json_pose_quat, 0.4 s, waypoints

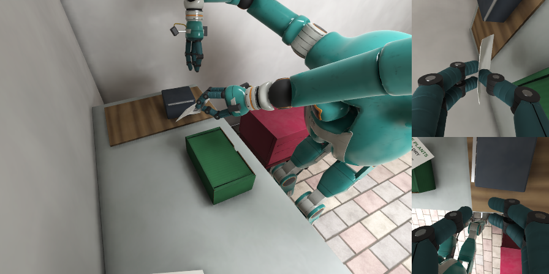R 506 -335 195, 12 26 -96, 2 -97 -26, 20, tips 0 -19 146, 12 18 146, -12 18 146. L 563 -125 170, 62 -67 -41, -29 30 -91, 0, tips 0 5 145, 12 -8 146, -12 -8 146. Base. Camera 755 340 530, -29 -66 -70, -92 40 0
{"right": {"position": [0.506, -0.335, 0.195], "rotation": [0.130, -0.990, -0.002, -0.063], "gripper": 0.020, "thumb": [0.000, -0.019, 0.146], "index": [0.012, 0.018, 0.146], "middle": [-0.012, 0.018, 0.146]}, "left": {"position": [0.563, -0.125, 0.170], "rotation": [0.194, -0.310, 0.782, -0.505], "gripper": 0.000, "thumb": [0.000, 0.005, 0.145], "index": [0.012, -0.008, 0.146], "middle": [-0.012, -0.008, 0.146]}, "base": [0.000, 0.000, 0.000]}

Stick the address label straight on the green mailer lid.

{"right": {"position": [0.563, -0.233, 0.180], "rotation": [0.186, -0.983, 0.002, -0.006], "thumb": [0.000, -0.020, 0.145]}, "left": {"position": [0.544, -0.069, 0.165], "rotation": [0.312, -0.482, 0.689, -0.442], "thumb": [0.000, -0.003, 0.141], "index": [0.012, 0.000, 0.143], "middle": [-0.012, 0.000, 0.143]}}
